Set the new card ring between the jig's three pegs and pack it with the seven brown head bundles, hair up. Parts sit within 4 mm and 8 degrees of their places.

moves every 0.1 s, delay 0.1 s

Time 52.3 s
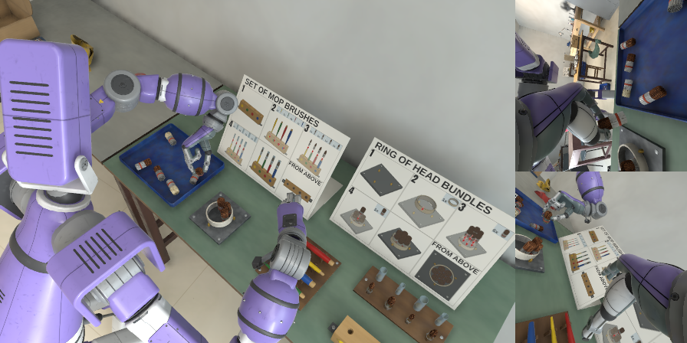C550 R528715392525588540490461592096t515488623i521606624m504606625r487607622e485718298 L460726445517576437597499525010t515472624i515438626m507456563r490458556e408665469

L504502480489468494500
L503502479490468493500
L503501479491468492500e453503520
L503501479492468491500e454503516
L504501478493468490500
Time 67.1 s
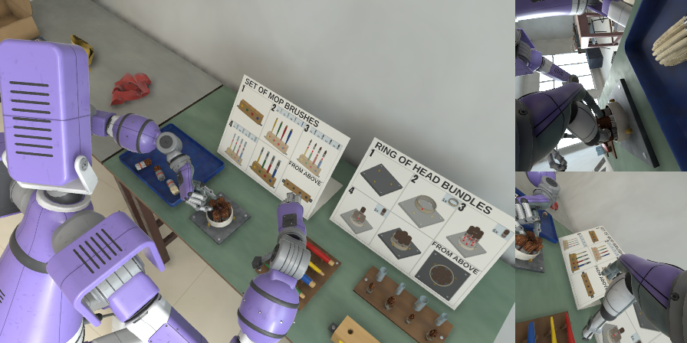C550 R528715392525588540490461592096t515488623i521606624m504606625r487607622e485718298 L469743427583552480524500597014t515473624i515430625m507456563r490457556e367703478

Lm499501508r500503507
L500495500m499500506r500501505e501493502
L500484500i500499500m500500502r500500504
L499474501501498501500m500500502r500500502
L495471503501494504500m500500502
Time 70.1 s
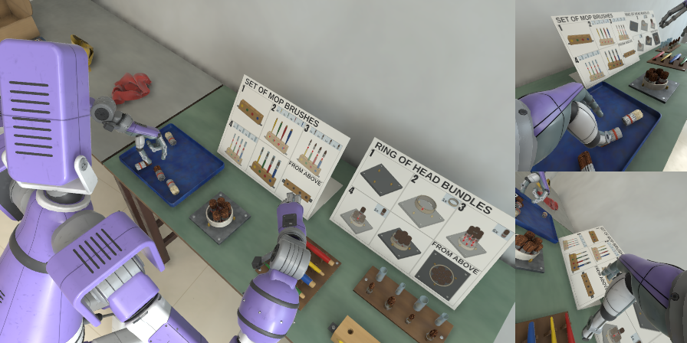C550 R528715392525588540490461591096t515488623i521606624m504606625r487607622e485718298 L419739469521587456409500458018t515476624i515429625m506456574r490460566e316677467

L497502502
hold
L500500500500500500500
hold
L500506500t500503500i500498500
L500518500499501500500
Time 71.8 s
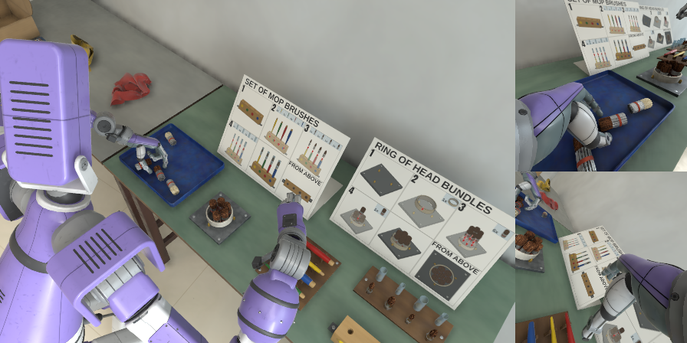C550 R528715392525588540490461592096t515488623i521606624m504606625r487607622e485718298 L419752470524586454411500454019t515477624i515429625m506456574r490460566e320680469

Lt500497500i500504500
Lt500497500i500504500
Lt500497500i500504500
Lt500497500i500504500
Lt500497500i500504500
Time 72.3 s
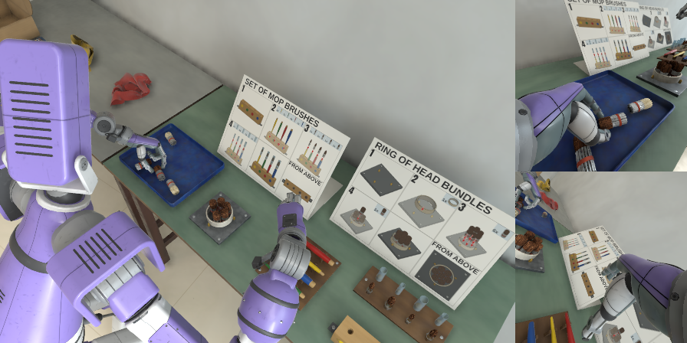C550 R528715392525588540490461592096t515488623i521606624m504606625r487607622e485718298 L419752470524586454411500454011t515472624i515435625m506456574r490460566e320680469

Lt500499500i500502500
Lt501493498i501507498m500500498r500500499
Lt501488496i502512496m500500497r500500497
Lt501487496i502513496m500500497
L500492500t501486496i502513496m500500497r500500497
L500477500m500500497r500500497
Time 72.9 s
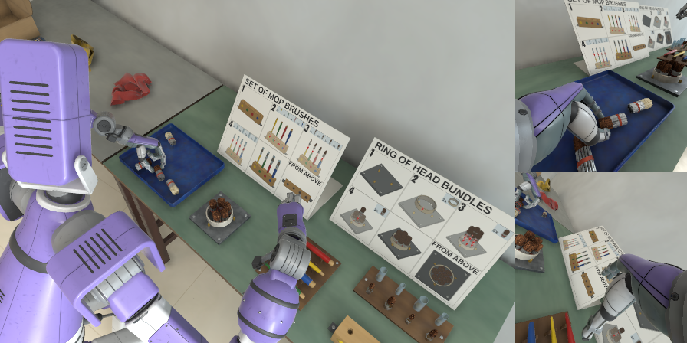C550 R528715392525588540490461592096t515488623i521606624m504606625r487607622e485718298 L419752470524586454411500454009t515470624i516437625m506456572r490460563e320680469

L502463499502502500500m500500497
L506455496504505502500m500500497r500500497
L511455490507510503500
Re500500501 L516460485511515505500m500500497r500499497e514488510
L520468480515520505500e524485517
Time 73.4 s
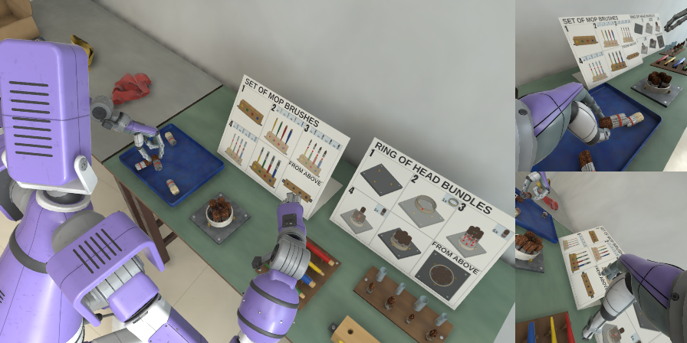C550 R527715392525588540490461592096t515488623i521606624m504606625r487607622e485718298 L421735468519589458408500461009t515470624i516437625m507456567r490460559e317677468

L524476476519523505500m500500497
L525486473521526504500r500499499
L525495473521526502500
L524499473522526499500m500499499r500499499
L523500473521526497500e537489512
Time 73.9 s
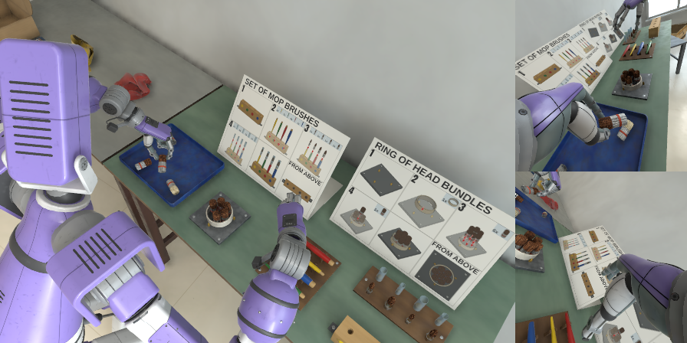C550 R528715392525588540490461592096t515488623i521606624m504606625r487607622e485718298 L433725456499599490400500505009t515470624i516437625m507456564r490458556e338669478

L523500472521527495500e537489510
L522501473520526493500e535492507
L521501473519525491500e532495505
L521502473519526489500
L521502474518526487500
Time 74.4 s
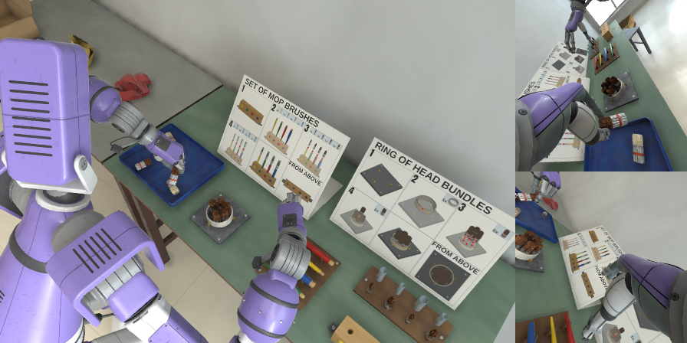C550 R528715392525588540490461592096t515488623i521606624m504606625r487607622e485718298 L443725445511597522411500546009t515470624i516437625m507455563r490458556e353665482

L520502475517526486500
L520503476515526485500
L520504476514526483500
L520504477512526482500
L519504477511526481500
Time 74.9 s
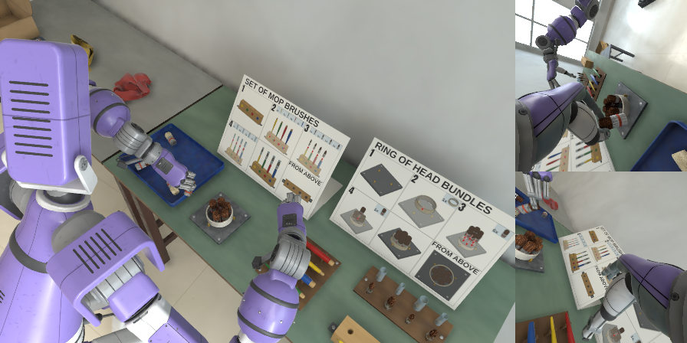C550 R528715392525588540490461592096t515488623i521606624m504606625r487607622e485718298 L457726431553578534445500584009t515470624i516437625m507455563r490458556e366671483

L518504480508524481500
L516504483506521483500
L513504487504517486500
L510503491502512490500
L506501495501507494500
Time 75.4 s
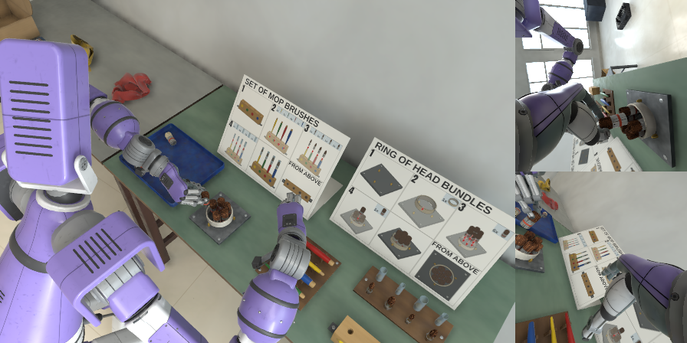C550 R528715392525588540490461592096t515488623i521606624m504606625r487607622e485718298 L466727421582554517480500598009t515470624i516437625m507455563r490458556e369678483

L502501498
hold
hold
hold
L500501500
L500502500499500501500
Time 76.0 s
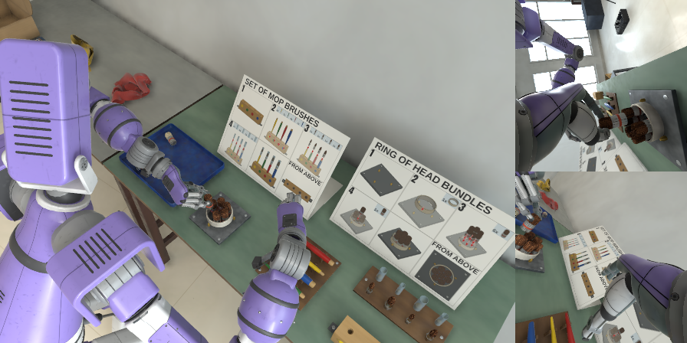C550 R528715392525588540490461592096t515488623i521606624m504606625r487607622e485718298 L467727420585551514484500599009t515470624i516437625m507455563r490458556e369679483

L500504500t503487496r500499500
L500505500500500501500
L500506499
L500506500
L500506500
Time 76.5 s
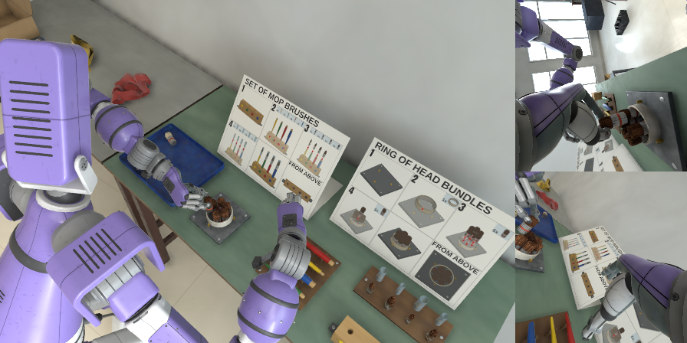C550 R528715392525588540490461592096t515488623i521606624m504606625r487607622e485718298 L467730420584552513484500599009t517470624i516437625m507455563r490457556e370681483

L500506500t500487497
L501506500
L501506501
L501506501
L501506501
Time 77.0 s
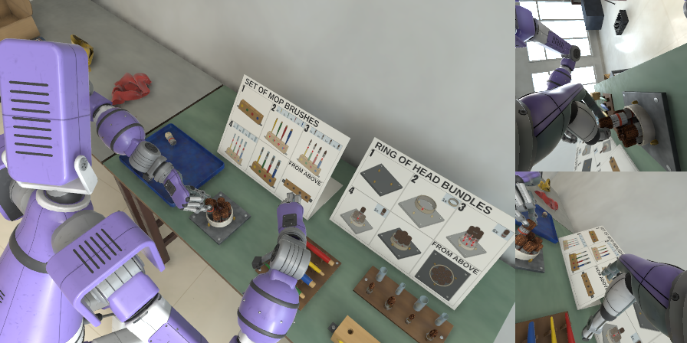C550 R528715392525588540490461592096t515488623i521606624m504606625r487607622e485718298 L468733420584552513484500599009t516470624i516437625m507455563r490457556e370683482

L502506500
L502506500
L501506500
L500505500
L500505500
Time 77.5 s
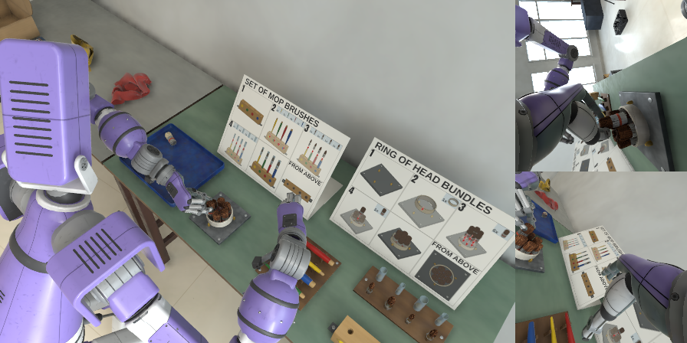C550 R528715392525588540490461592096t515488623i521606624m504606625r487607622e485718298 L468736420584552513484500599009t516470624i516437625m507455563r490457556e370685482

L499506500
L499505500
L499504500
L500504500
hold
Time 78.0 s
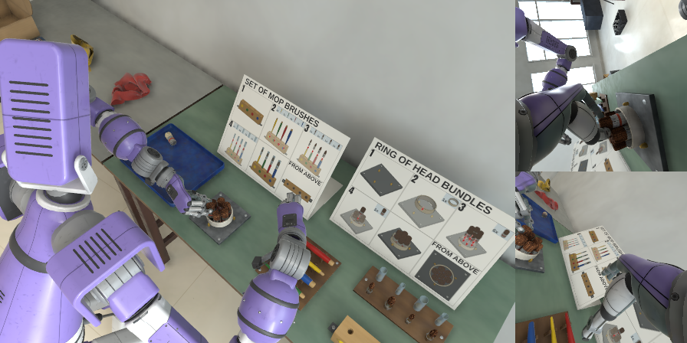C550 R528715392525588540490461592096t515488623i521606624m504606625r487607622e485718298 L468738420584552513484500599009t516470624i516437625m507455563r490457556e370688482

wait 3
Lt500489497i501510497
Lt500496499i500504499
Lt500501500i500499500
hold
Lt500502500i500498500
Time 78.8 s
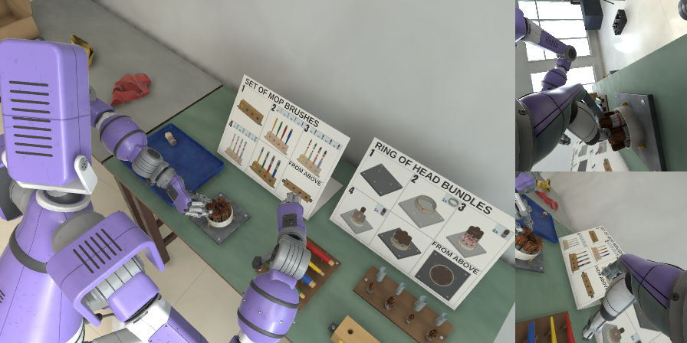C550 R528715392525588540490461592096t515488623i521606624m504606625r487607622e485718298 L468739420584552513484500599012t516472624i515435625m507455563r490457556e370688482

Lt500502500i500498500
Lt500504500i500496500
Li500497500m500501503r500501502
Lm500501506r500502506
Li500499500m500500506r500503507
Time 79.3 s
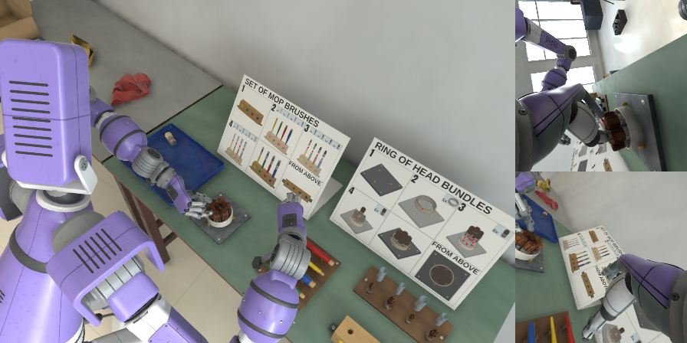C550 R528715392525588540490461592096t515488623i521606624m504606625r487607622e485718298 L468739420584552513484500599017t515476624i515431625m507456565r490457557e370688482

Lm500500506r500502506
Lm499500505r500501504
Lm500501504r500500503e496508499
Lm500500502e492515498
Lm500500501e491518497
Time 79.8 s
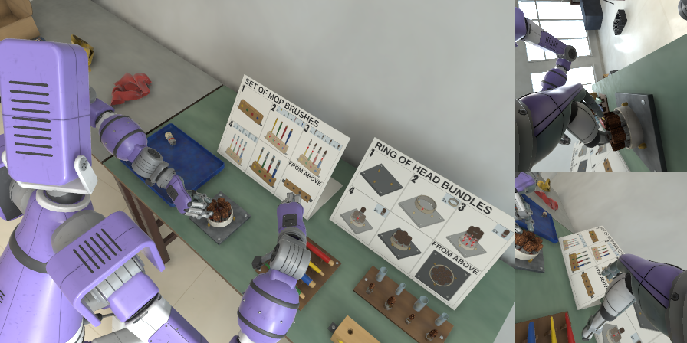C550 R528715392525588540490461592096t515488623i521606624m504606625r487607622e485718298 L468739420584553513484500599018t515476624i515430625m506457573r490460565e369691481

Le491518496
Lm500500501e491521494
Le491523493
Le490526492
Le490527490
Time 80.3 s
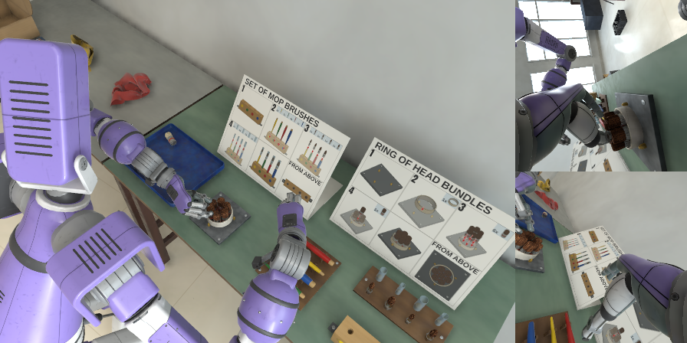C550 R528715392525588540490461592096t515488623i521606624m504606625r487607622e485718298 L468739420584553513484500599018t515476624i515430625m507457574r490460566e364702478

L500494500e492521491
L500483500e497506497
L497476503500500502500e499491504
L492476509499498506500e497481508
L485482516498496512500
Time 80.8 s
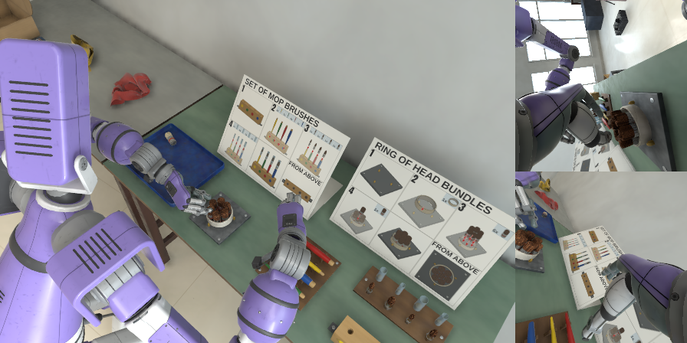C550 R528715392525588540490461592096t515488623i521606624m504606625r487607622e485718298 L467733420583554513484500599018t515476624i515430625m507457574r490460566e362705477

L476490525496494518500
L469496534494493524500
L463499542493491529500
L460500545491490531500
L458501547490490532500
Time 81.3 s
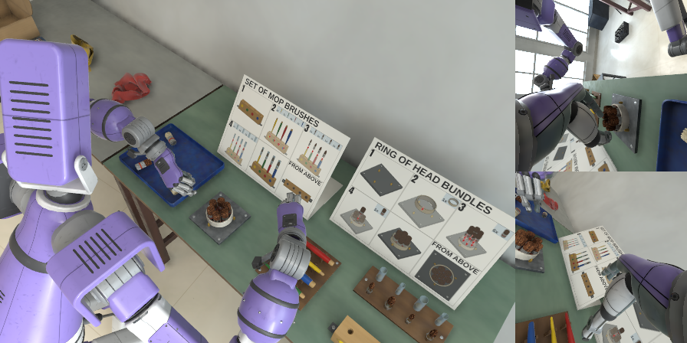C550 R528715392525588540490461592096t515488623i521606624m504606625r487607622e485718298 L453729435559579516473500596018t515476624i515430625m507457574r490460566e354691481

L458503547488490532500
L459506547487490531500e491487500
L458510549486490531500
L458513550486490531500
L460516546486491529500
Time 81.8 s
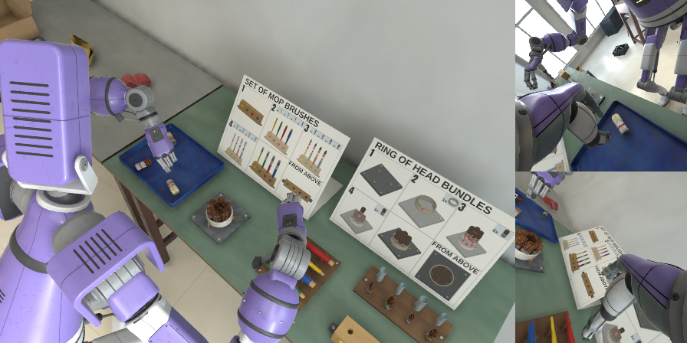C550 R528715392525588540490461592096t515488623i521606624m504606625r487607622e485719298 L428732461502600500455501589018t515476624i515430625m507457574r490460566e346684480

L464517541487491526500
L472516533489493520500
L480513524492495514500
L488509514495497509500
L494505506
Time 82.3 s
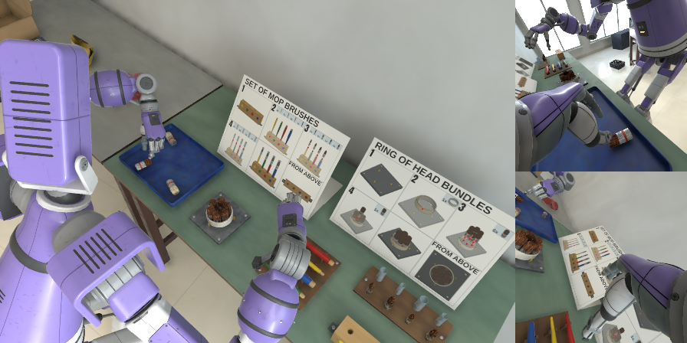C550 R528715392525588540490461592096t515488623i521606624m504606625r487607622e485718298 L411739477469592478444501583018t515476624i515430625m507457574r490460566e350687481

L498502502500500502500
hold
hold
L500512500501500500500t500503500i500498500e502500500
L500524500
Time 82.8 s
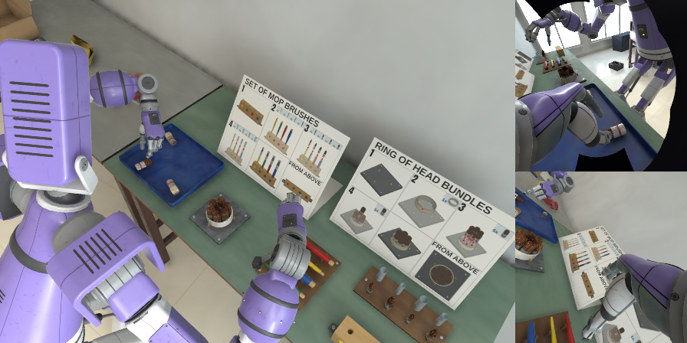C550 R528715392525588540490461592096t515488623i521606624m504606625r487607622e485718298 L410740478466591477444500583018t515476624i515430625m507457574r490460566e351687481

L500527500
L500523500
L500516500
L500512500
L500506501
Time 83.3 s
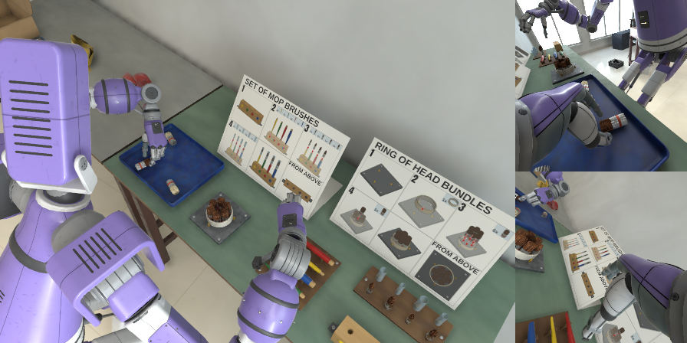C550 R528715392525588540490461592096t515488623i521606624m504606625r487607622e485718298 L410751478466591477444500583022t515479624i515428625m507457574r490460566e352691480

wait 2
L500500499
Lt500497500i500502500
Lt500495500i500505500
Lt500495500
Lt500496500i500505500
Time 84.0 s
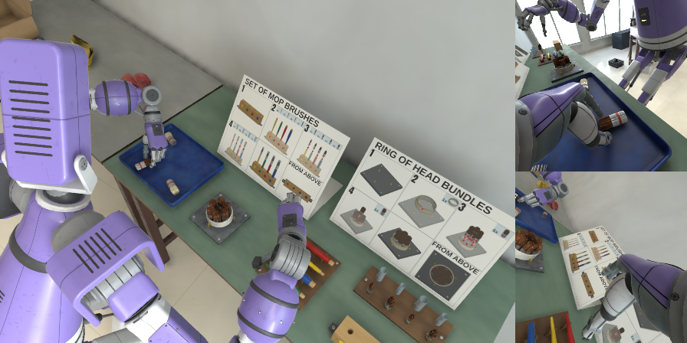C550 R528715392525588540490461592096t515488623i521606624m504606625r487607622e485718298 L410752478466591477444500583018t515477624i516430625m507457574r490460566e353691480

Lt500496500i500505500
Lt500496500i500505500
Lt500496500i500505500
Lt500498499i500503499
Lt500493498i501508497m500500498r500500498
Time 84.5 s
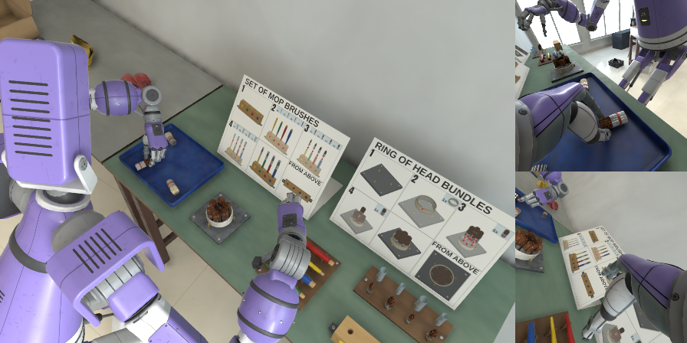C550 R528715392525588540490461592096t515488623i521606624m504606625r487607622e485718298 L410752478466591477444500583011t516472625i515436626m507457574r490460566e353691480

Lt501487496i502513495m500500497r500500497
L500498500t501486496i502513496m500500497
L500485500m500500497r500500497
L501470499501501499500m500500497r500500497
L506459495503502497500i502513496m500500497
